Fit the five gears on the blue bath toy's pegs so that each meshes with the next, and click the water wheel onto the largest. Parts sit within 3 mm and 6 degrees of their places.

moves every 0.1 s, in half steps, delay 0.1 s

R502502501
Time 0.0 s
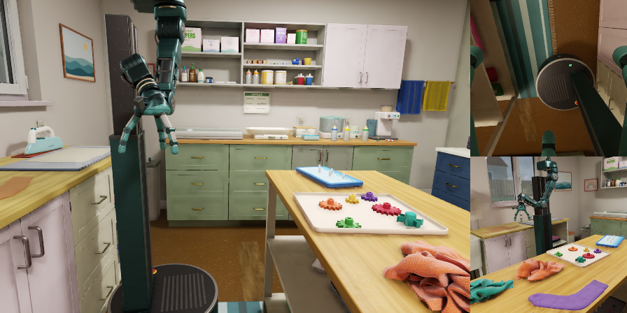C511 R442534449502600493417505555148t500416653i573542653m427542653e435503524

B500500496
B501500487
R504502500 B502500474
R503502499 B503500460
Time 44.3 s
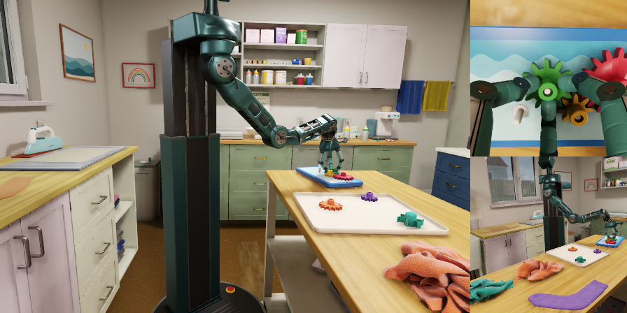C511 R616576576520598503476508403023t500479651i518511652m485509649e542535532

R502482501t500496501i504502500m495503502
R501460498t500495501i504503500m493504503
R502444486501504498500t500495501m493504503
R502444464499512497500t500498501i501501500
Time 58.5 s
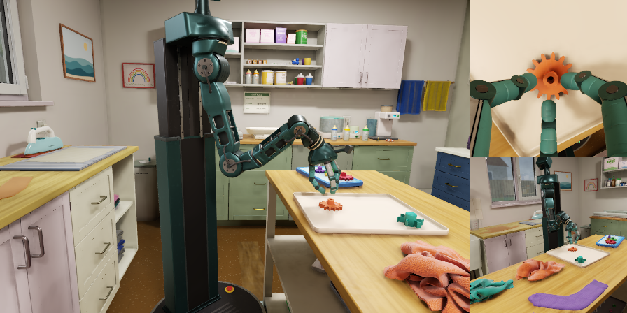C511 R582571481527595484416515449032t500476652i521512653m479512652e506557501

hold
hold
hold
hold
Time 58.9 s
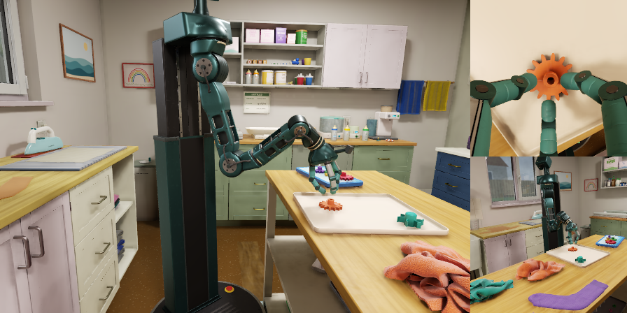C511 R583572481527595484416515449032t500476652i521512653m479512652e507557501

R505516493
R502526490
R504532491
R505530493
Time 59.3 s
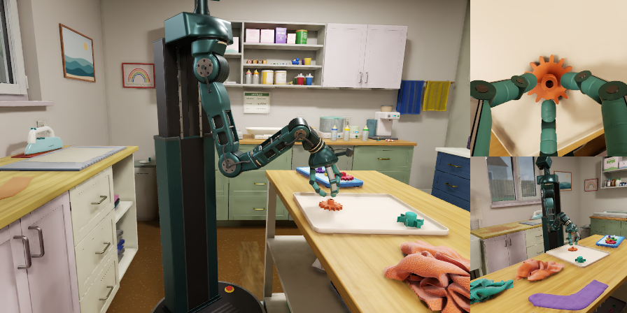C511 R582576480527595484416515449032t500476652i521512653m479512652e505557501

R506524496
R505520498
R507520499
R507520499t500503500i497498500m502499500
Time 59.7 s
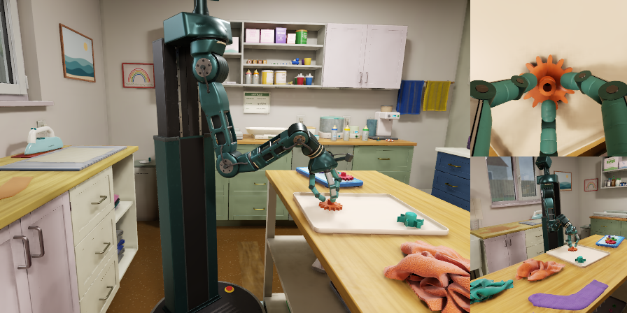C511 R582579480527595484416515449032t500476652i521512653m479512652e504558502

R505516498t500505500i495497500m504498500
R505512498m504498500
R505510498t500505500i495497499m503498500
Rt500501500i498499500
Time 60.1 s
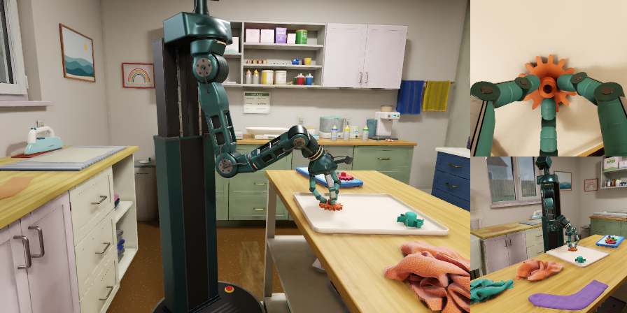C511 R582580480527595484416515449022t500480653i516510653m484509652e503558502

Rt500512495i485491492m513493493
Rt500523487i472484480m526485482
Rt500530481i465480470m533481473
Rt500526484i469482475m528484478
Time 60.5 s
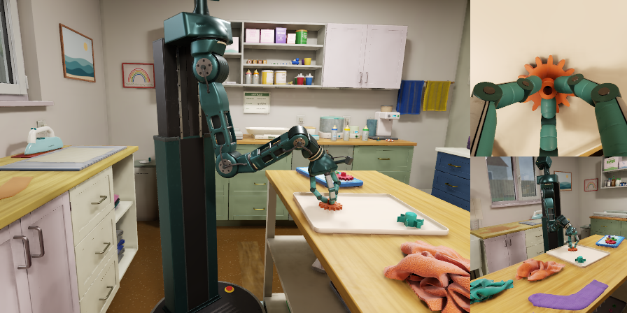C511 R582581480527595484416515449015t500483652i513508651m488507650e503558502

R505502498t500520488i476486483m521488485
R507486499
R508466501
R508446506
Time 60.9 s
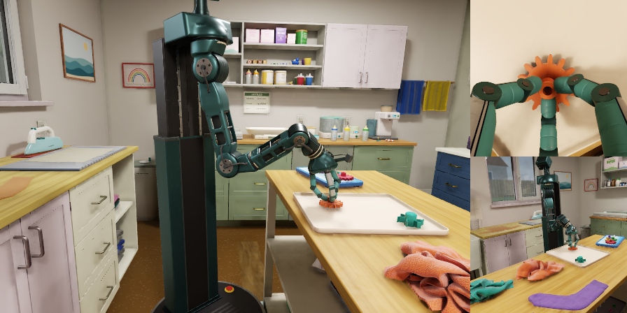C511 R582575480527595484416515449015t500483651i513508651m488507650e505558501

R510438513501498503500
R512444538501492503500
R518458564502488501500
R526478587502486501500
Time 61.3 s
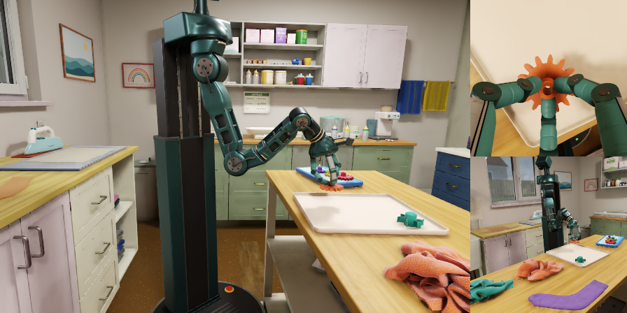C511 R584563491527595486419515443015t500483651i513508651m488507650e512556501

R529496600501482503500
R530504604501480503500
R529504606502478501500
R531504607502476501500
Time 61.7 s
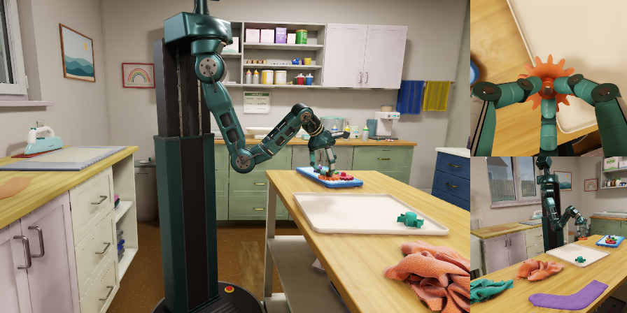C511 R589562511527596489427514433015t500483651i513508651m488507650e517554507

R530504608502474501500i477485483m521487485
R529504606502474501500t500522487i475484481m522486483
R528504608502472501500t500525485i472482478m526484480
R530504608504472502500t500528483i469481474m529482476
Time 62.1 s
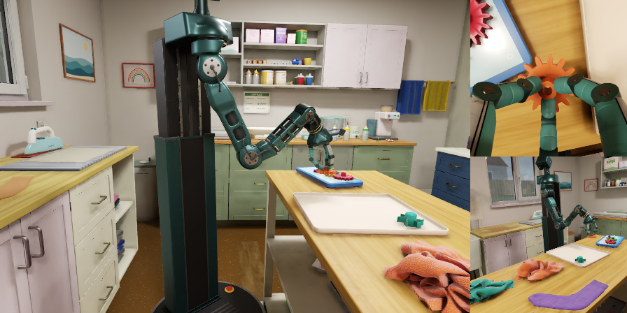C511 R594562534528596495441513420014t500483651i513508651m488507650e523552514

R529504610503472503500t500529481i467480472m530482474
R528502608501474503500i468480472m530482474
R527502609500474500500i468480472m530482474
R527502609503476499500i468480472m530481474
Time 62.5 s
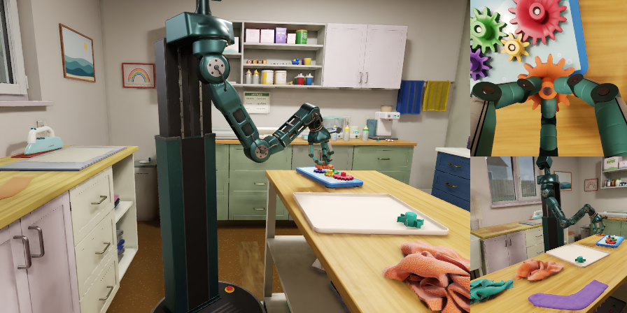C511 R599563558527596501458512410014t500483651i513508651m488507650e530547523

R525502609502478501500i468480472m530481474
R525502611502480501500i468480472m530481474
R523502610502482501500i468480472m530481474
R520506602503486499500i468479472m529481474
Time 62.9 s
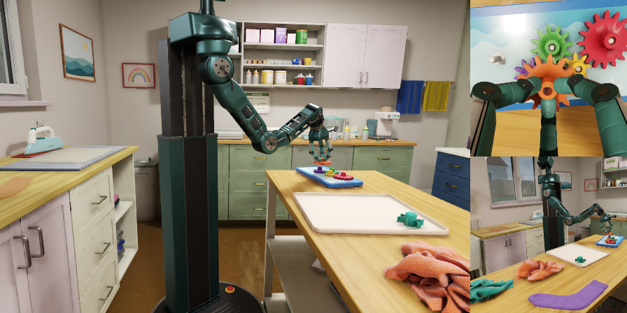C511 R606563584524597505473512405014t500483651i513508651m488507650e536539534

R518512590501490498500i468479472m529481474
R510516567501494498500i468479472m529481474
R503514545i468479472m529481474
R496508520t500527483i471480475m527482477
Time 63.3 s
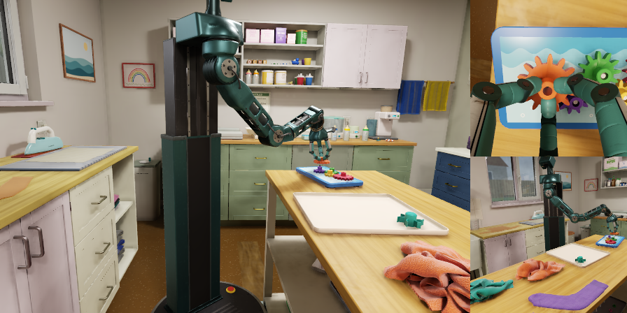C511 R609567597524597506476512404014t500483651i513507651m488507650e538535541

Rt500521488i477484483m521486484
Rt500520489i478484484m520486485
Ri478484484m520486486
Ri478484483m520486485
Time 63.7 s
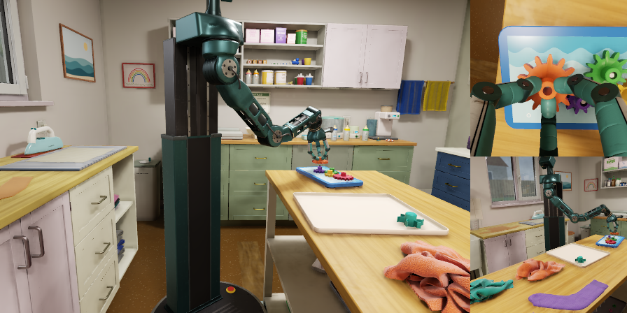C511 R607566597525596507476513404014t500483651i513508651m488507650e537535541

R507510499i478484483m520486485
R507514499500500504500i478484483m520486485
R508516497i478484483m520486485
R507516499i478484483m520486485
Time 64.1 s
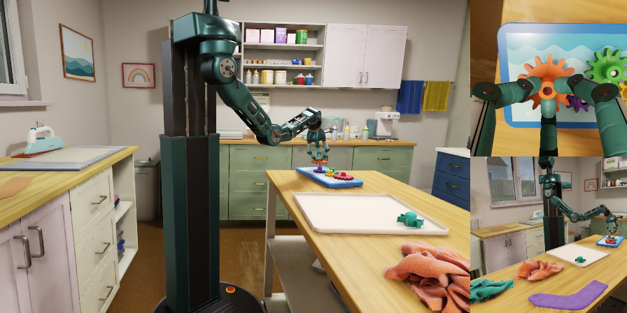C511 R607567597524597507476513404014t500483651i513508651m488507650e538534541

R504518500i478484483m520486485
R506516502i478483483m520485485
R506518502i478483483m520485485
R504520502i478483483m520485485
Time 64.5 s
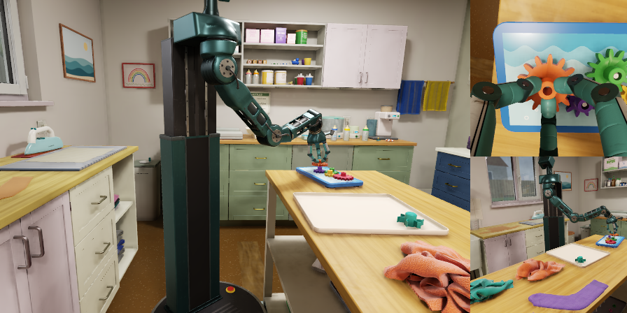C511 R607571597523597507476513404014t500483651i513508651m488507650e538535541

R502520501i478483483m520485485
R500520500i478483483m520485485
R501520498i478483484m520485485
R501518498i478483483m520485485
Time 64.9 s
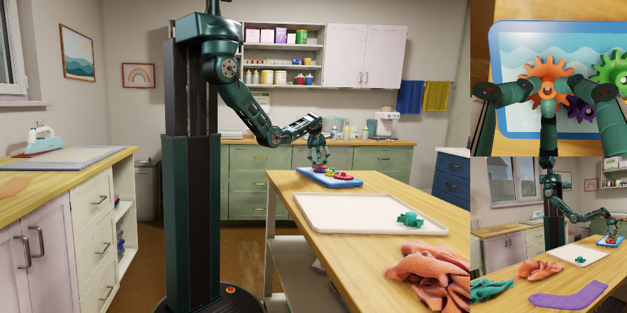C511 R607574597523597507476513404014t500483651i513508651m488507650e536536540

R500512500i479483483m520485485
Rt500521488i479483484m519485485
Ri479483484m519485485
Ri479483484m519485485
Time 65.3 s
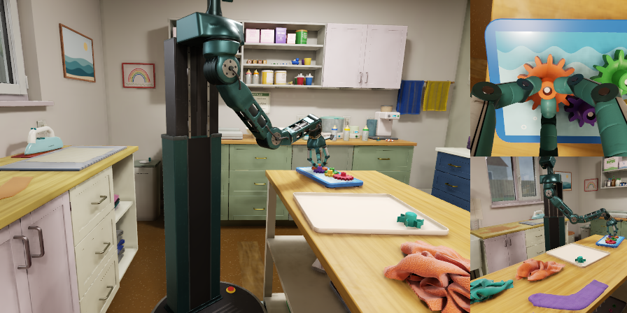C511 R607575597524597507476513404014t500483651i513508651m488507650e536537540

R503504499499502502500t500516492i483487489m515488490
Rt500506498i494495497m505496497
R503502499t500499500i501500500m499500500
Rt500499500
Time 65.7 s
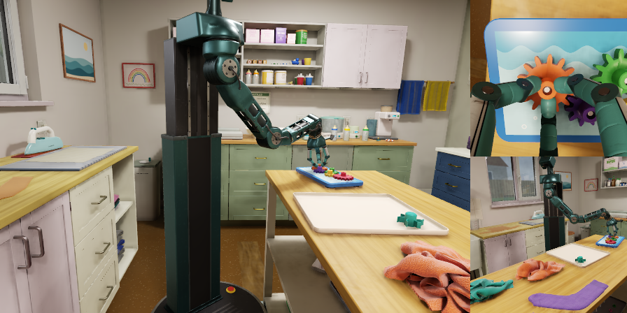C511 R607575597523597507475512404018t500481652i514508651m487508650e536537540

Rt500499500i501501500m499501500
Rt500499500i502501500m498501500
Rt500498499i502501500m497501500
Rt500498499
R502502501
Ri502501500m498501500
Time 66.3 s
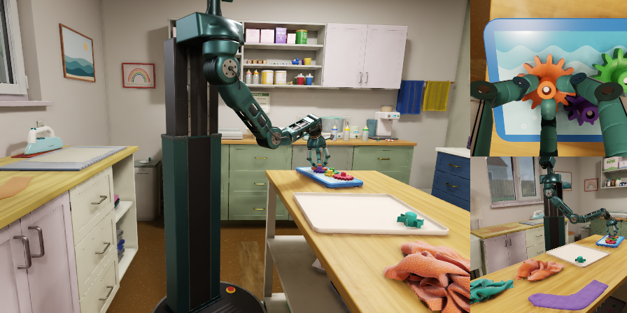C511 R607575597523597506475512404023t500478651i517510651m484509650e536537540

R500490500t500496501i506503501m494503502
R500470500m493504502
R504452486t500496501i505503501
R508446466t500499501i502501501m498501501
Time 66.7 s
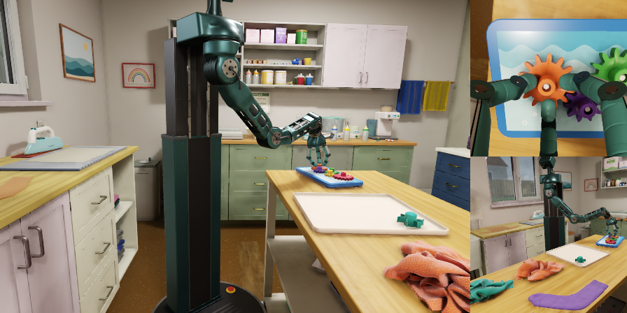C511 R607570596523597507475512404033t500474652i521512652m479512652e537536540

R512460437500506500500t500497500i503502500m497502500
R514482410502512501500
R517500394501518503500t500498500
R519506390499522502500
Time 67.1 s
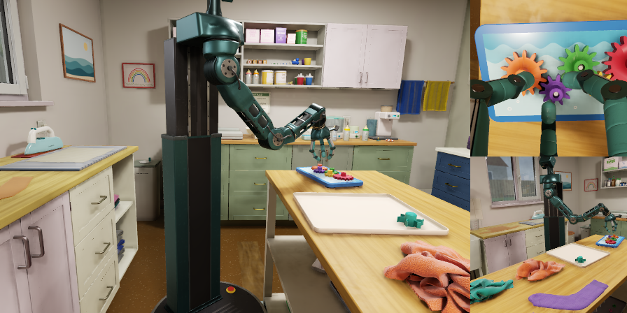C511 R609563581524597506470513406040t500472652i524514652m476514652e537539532

R519506390499524502500
R519508390502526501500
R519508390502530501500
R520506391499532502500
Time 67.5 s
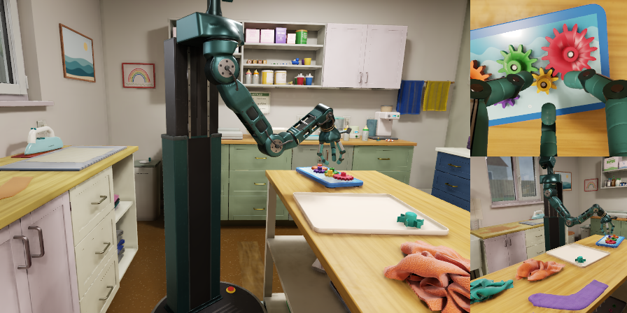C511 R613564557524597503453514413041t500471652i525514652m475514652e535544522

R520506391499532502500
R520506393502532501500
R520508393502532501500
R520506391502534501500
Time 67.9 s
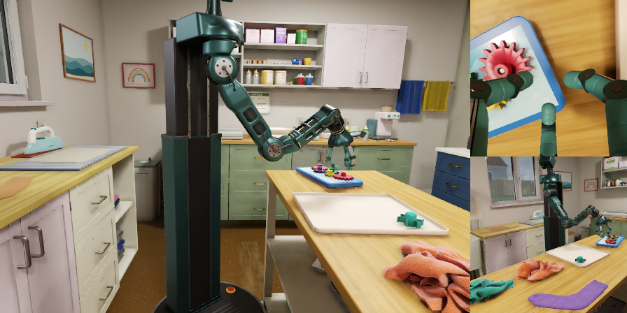C511 R616564533523597499433515427041t500471652i525514652m475514652e535545513

R520506391501534503500
R520506391499534502500
R520506391500532500500
R520508391502532501500
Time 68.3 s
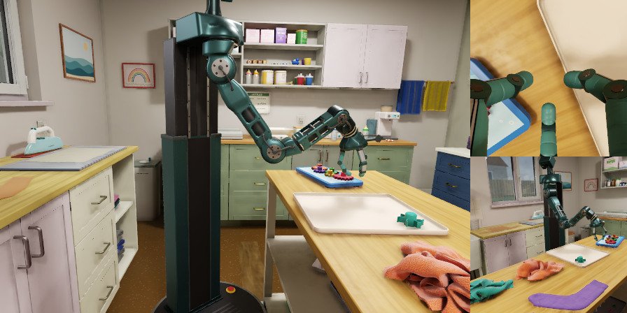C511 R620565510521598494417515447041t500471652i525514652m475514652e536544505

R522508392502532501500
R523508390500530500500
R521506389499528502500
R520506391501526503500
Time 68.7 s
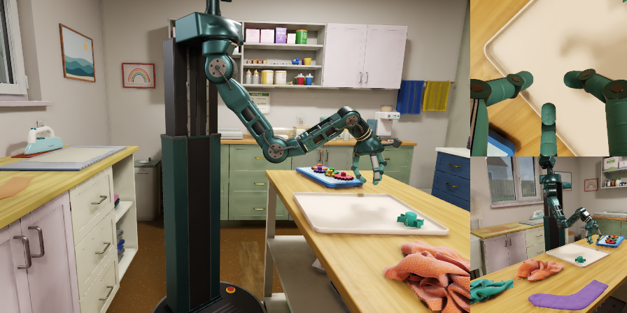C511 R624566486519598491407515467041t500471652i525514652m475514652e539541496

R522508392502524501500
R521514394500522500500
R520520398500516500500
R519526406500512500500
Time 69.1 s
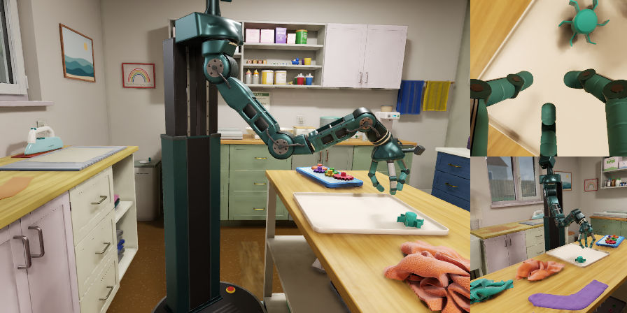C511 R627567463516598489402514484041t500471652i525514652m475514652e543535486

R515526424
R509522447498502499500
R506514470
hold
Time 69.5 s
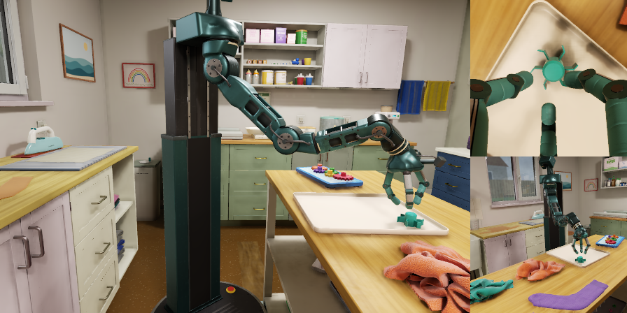C511 R630572447515598489402514488041t500471652i525514652m475514652e545531480

R501504498
hold
hold
R503512497
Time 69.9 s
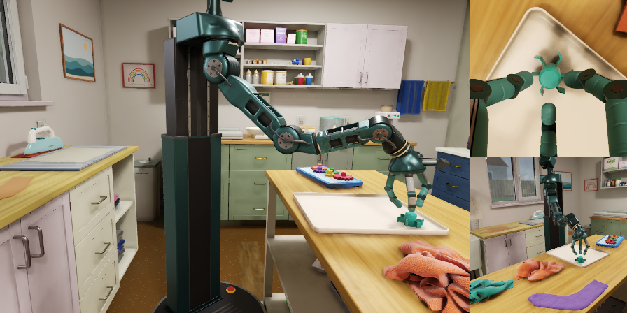C511 R630572447516598488402514488041t500471652i525514652m475514652e545531480

R505526493
R505532493
R504530495
R503526499
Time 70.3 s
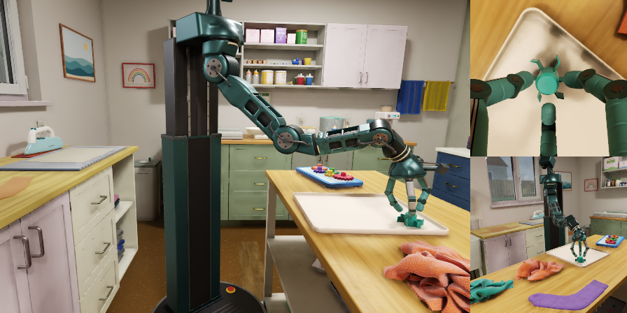C511 R630576446516598488402514488041t500471652i525514652m475514652e545531479

R504522502t500501500
R502518501t500505500i496498500m504498500
R502512501
Rt500505500i496498500
